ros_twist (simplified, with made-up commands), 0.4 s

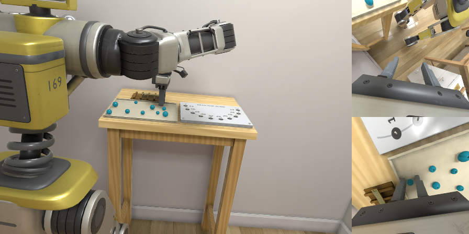R 479 -210 15, 0 0 -100, -100 -4 0, 25. L 386 161 105, -46 -11 -88, -75 58 32, 60. Base. Camera -505 -369 358, 92 9 -38, 13 -99 9

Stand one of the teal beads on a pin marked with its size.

right_twist: {linear: {x: 0.000, y: 0.000, z: 0.009}, angular: {x: 0.00, y: 0.00, z: 0.00}}
right_gripper: {position: 0.014}
left_twist: {linear: {x: 0.000, y: 0.000, z: 0.000}, angular: {x: 0.00, y: 0.00, z: 0.00}}
left_gripper: {position: 0.060}
cmd_vel: {linear: {x: 0.000, y: 0.000}, angular: {z: 0.000}}
